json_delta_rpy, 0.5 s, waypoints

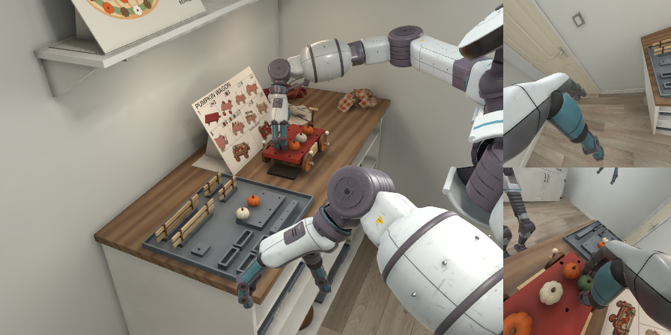R 766 -223 109, -2 -1 -100, -27 96 0, 40, tips 21 28 153, 34 88 155, 9 88 155. L 379 538 268, 1 0 -100, -83 -56 -1, 119, tips 21 14 152, 30 -130 154, 6 -130 154. Base. Camera 120 1052 897, 44 -72 -53, -87 -49 -6

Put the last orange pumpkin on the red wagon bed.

{"right": {"position": {"x": -8.9, "y": 13.6, "z": 38.1}, "rotation": {"roll": 0.0, "pitch": 0.0, "yaw": -4.5}, "grip": 0.42, "thumb": {"thumb_x": 0.0, "thumb_y": -4.8, "thumb_z": 0.0}, "index": {"index_x": 0.0, "index_y": 5.1, "index_z": 0.0}, "middle": {"middle_x": 0.0, "middle_y": 5.5, "middle_z": 0.0}}, "left": {"position": {"x": 0.1, "y": 0.0, "z": 0.3}}}
